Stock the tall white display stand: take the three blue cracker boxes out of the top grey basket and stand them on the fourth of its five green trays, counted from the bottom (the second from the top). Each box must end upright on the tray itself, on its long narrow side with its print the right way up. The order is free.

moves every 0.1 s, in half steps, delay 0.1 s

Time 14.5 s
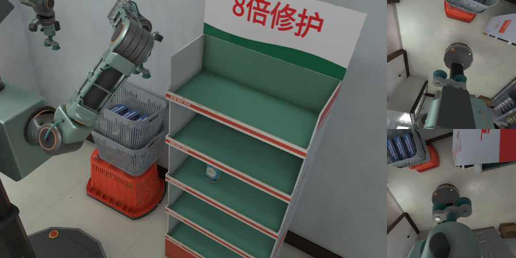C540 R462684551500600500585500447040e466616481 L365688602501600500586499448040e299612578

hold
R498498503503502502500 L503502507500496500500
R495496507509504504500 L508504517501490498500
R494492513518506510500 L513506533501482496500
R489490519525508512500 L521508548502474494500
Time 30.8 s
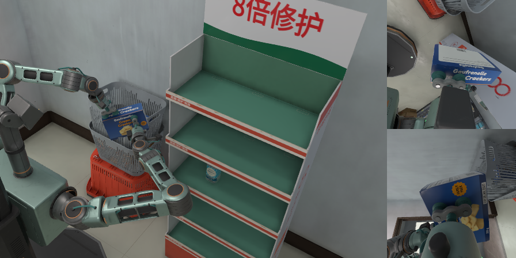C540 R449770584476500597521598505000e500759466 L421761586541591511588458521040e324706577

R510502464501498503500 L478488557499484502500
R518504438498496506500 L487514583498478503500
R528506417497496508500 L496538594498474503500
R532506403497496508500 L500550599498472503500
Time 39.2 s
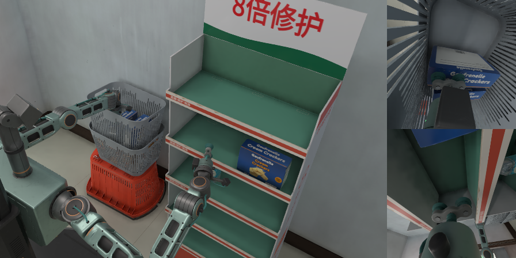C540 R528741510519500598500600500040e481780404 L411838668506599513551486585000e364778595

R459502518500494500500 L505464506504500498500
R434504530500490500500 L506432509507500497500
R412504537500488500500 L506412509508500496500
R398506547500484500500 L506402509509500494500
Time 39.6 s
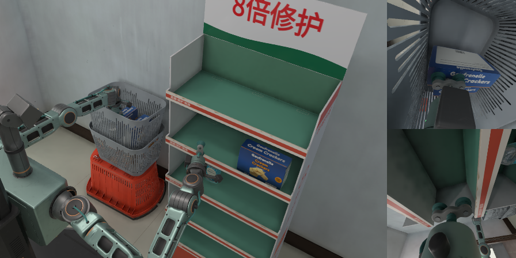C540 R518742515514500599500600500040e481780403 L412829669506599514551484585000e364774595

R394506549500484500500e504494505 L506404509509500494500
R395506552500484500500 L506404509509500494500
R395508552500482500500 L504402508509500494500e500458490
R395508554500482500500 L502396504510500492500
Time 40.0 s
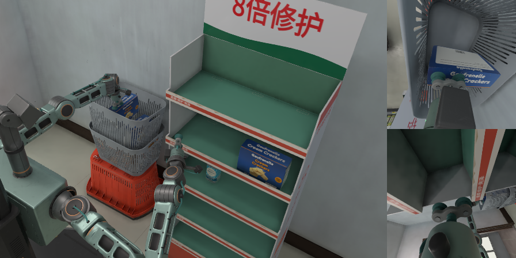C540 R497743525503500600500600500040e482779405 L412809670510598519550479584000e364763594

R398510557500482500500 L501392498512500493500
R401510560500482500500 L496386495512500493500
R406512567500482500500 L496386492512500493500
R417518579499484497500 L495386487510502492500
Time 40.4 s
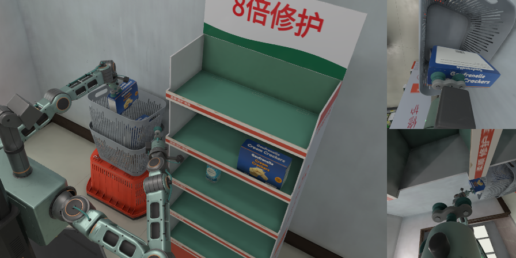C540 R476745537490500600500600500040e488776413 L412787669514596525549471582000e363751591

R426524587500488493500 L497392476510506492500
R434530593502494489500 L498404453510516492500e469414471
R437532592503496485500 L504424427509526494500e447402471
R440532592504500483500e530490620 L507448405505534496500e420400479
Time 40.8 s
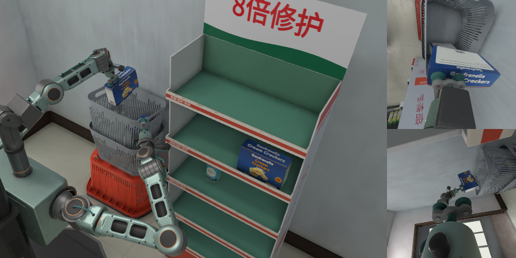C540 R461750556483500599505600501040e497771432 L411767662521593530554464576000e358735586

R441534593504502483500 L510466393504538498500
R444536593502502482500 L510474390502540497500
R450532584502504482500 L510476390503540495500
R460526565503504485500 L507478391502540494500
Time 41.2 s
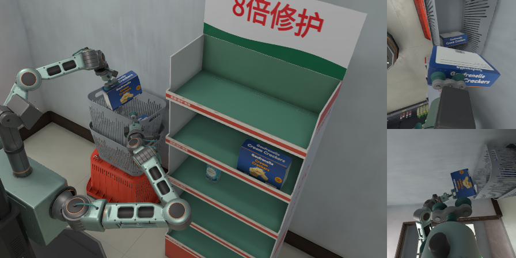C540 R449757575483501599518598502040e502769457 L413760640529592525571462559000e342717582

R472518544502502489500 L508480392501540496500
R487508523 L510482390501540496500
L511482391502540497500
R500500500 L508482396502538497500
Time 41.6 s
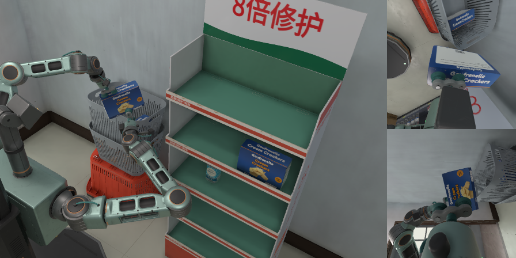C540 R444760583485500599524597503040e501769471 L415756618536592517584460536000e329710580

L507484405499536497500
L506488427499528497500
L505492450499518497500
L503498475499510497500
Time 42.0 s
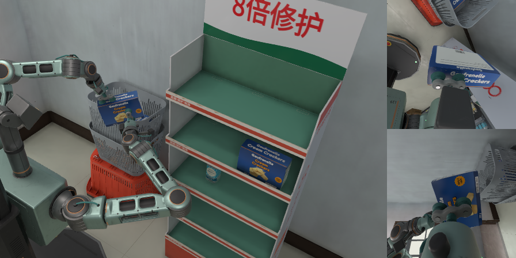C540 R444760583485500599524597504040e501769471 L416753600539591510590459515000e323706577

L500498493
L500500500
hold
L500500500501500496500
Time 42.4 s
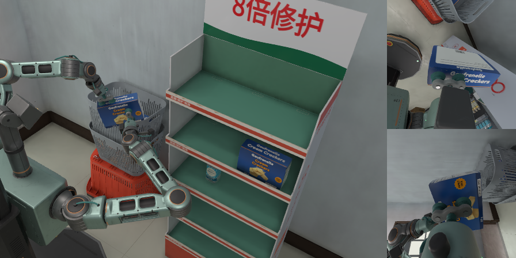C540 R444760583485500599524597503040e501769471 L417753598540591508591459513000e323706577

R500500500 L500498500
R500500500
R501500498
L500498500499500497500
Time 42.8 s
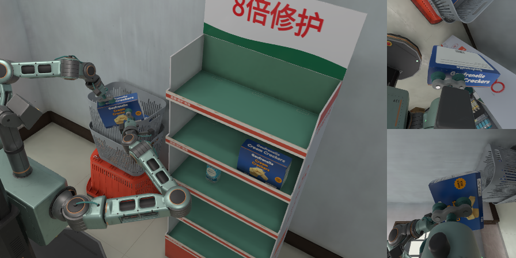C540 R444760583485500599524597503040e501769471 L417753598540591508590459513000e322706577

hold
hold
R498502513500500500460
R497504529501500503500
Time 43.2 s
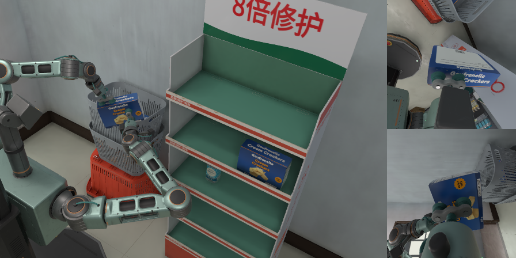C540 R444760583485500599524597504040e501769470 L417753598540591508590459513000e322706577

R496504541e495510543
R496502541501502503500e495508540
R497502532e495504533 L500498500501500496500
R497500522e496502519
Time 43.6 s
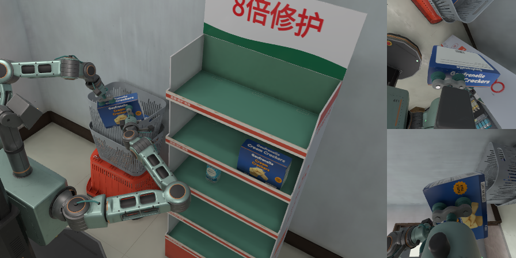C540 R443761591485500599522597503000e501770478 L417753598540591508590459513000e322706577

R498500511e498502511
hold
hold
hold
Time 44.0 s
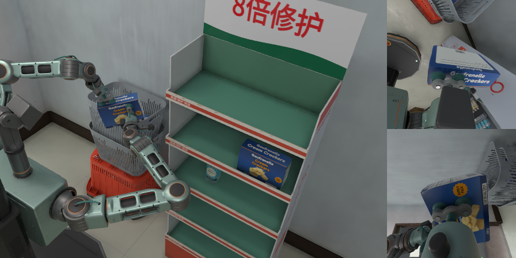C540 R443761592485499599522597504000e500771480 L417753598541591509590458514000e322706577

L501500498500502500530
hold
hold
hold
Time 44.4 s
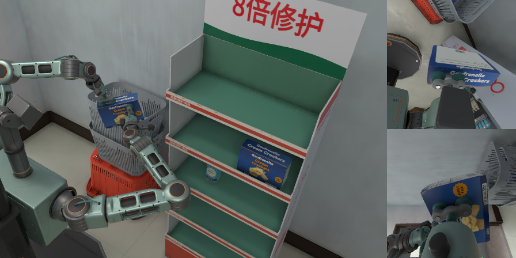C540 R443761593485500599522598504000e500771480 L417753598540591508590459513040e323706577

R497498501 L497498501
L491482499
L486470503498498499500
L486478524497488501500
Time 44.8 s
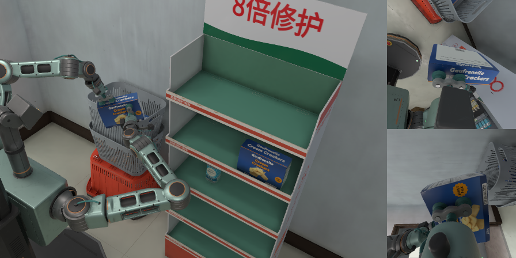C540 R443761593486500599522597503000e500770481 L416751598541591508590458513040e322706576

L496502553497478501500
L510534574496472502500
L520558584494468501500
L522570588494466501500
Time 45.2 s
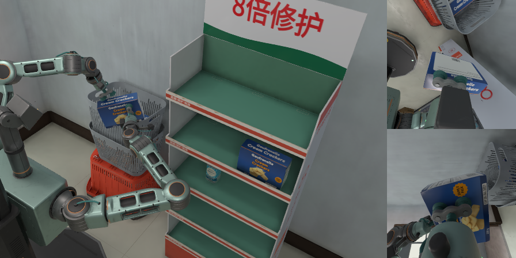C540 R443761593486500599523597503000e500770481 L416753609539592512587460528040e324707577

R499494497501498503500 L522574588496464499500
R506490485499500504500 L525572587497466501500
R514480466499500504500 L526572586497466501500
R525468439500502507500 L526572586497466501500
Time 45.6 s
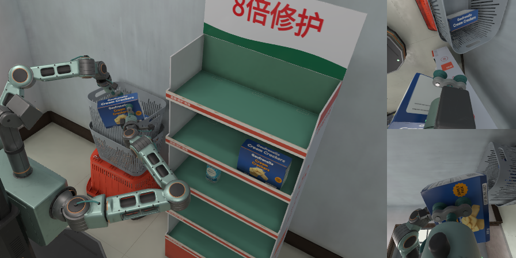C540 R444760591486500599521598503000e500770479 L421768627534592517578462550040e335716584

R533456420499502512500 L525572585497464501500
R538448409498504513500 L523572586497464501500
R538448405499504512500 L525572587496466499500
R538450405498504511500 L523572586496466499500
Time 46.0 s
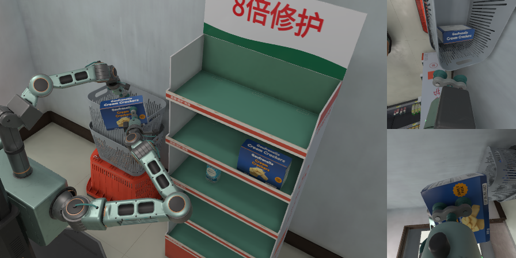C540 R451751574488500599514599502000e501766462 L426783645529593522563464569040e350729587

R537448404498504511500 L521568582497468501500
R537448404499504512500 L518550563498476499500
R534448404499504512500 L513532541500484500500
R528450403498502511500 L504516522
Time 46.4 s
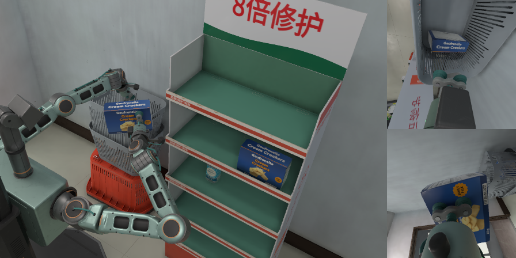C540 R459741554490500600506600501000e499765440 L430794659524594524548467581040e368752587

R523450402497504508500
R519452401498504506500
R517458405499506504500
R535470413499514502500
